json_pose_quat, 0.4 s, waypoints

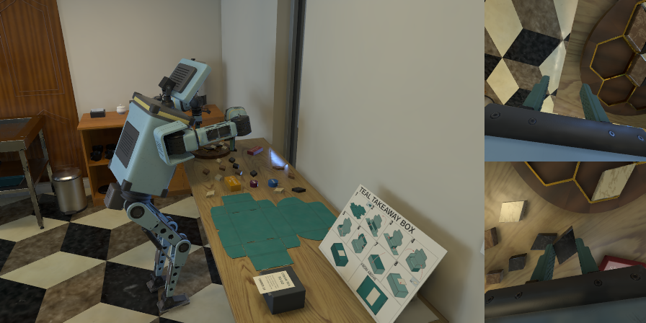R 496 -20 74, 0 0 -100, 66 75 0, 35. L 416 317 87, 0 1 -100, -26 -97 0, 52. Base. Camera -517 -1827 880, 47 79 -40, 86 -51 0
{"right": {"position": [0.496, -0.020, 0.074], "rotation": [0.001, -0.351, -0.936, 0.001], "gripper": 0.035}, "left": {"position": [0.416, 0.317, 0.087], "rotation": [0.002, -0.992, 0.129, 0.002], "gripper": 0.052}, "base": [0.000, 0.000, 0.000]}

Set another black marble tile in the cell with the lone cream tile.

{"right": {"position": [0.475, 0.051, 0.074], "rotation": [0.003, -0.203, -0.979, -0.002], "gripper": 0.000}, "left": {"position": [0.417, 0.316, 0.087]}}
